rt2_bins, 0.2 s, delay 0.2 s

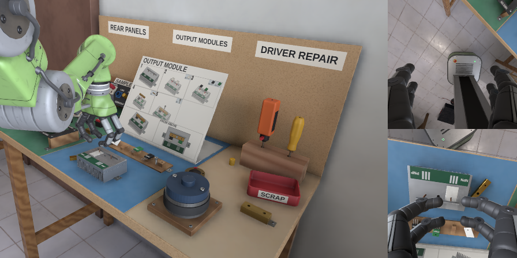R 429 -203 869, 1 0 -100, 47 88 1, 27, tips 18 -22 131, 18 21 131, -18 20 130, -18 -20 130. L 351 167 1024, 0 0 -100, 0 -100 0, 126, tips 18 74 147, 18 -74 147, -18 -74 147, -18 74 147. Base. Camera -291 -418 1227, 92 -7 -38, -4 -100 9

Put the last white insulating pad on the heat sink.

0 134 127 127 128 128 177 201 128 128 128 128 128 128 128 128 128 128 128 128 128 128 128 128 128 128 0 128 128 128 128 128 128 128 128 128 128 128 128 128 128 128
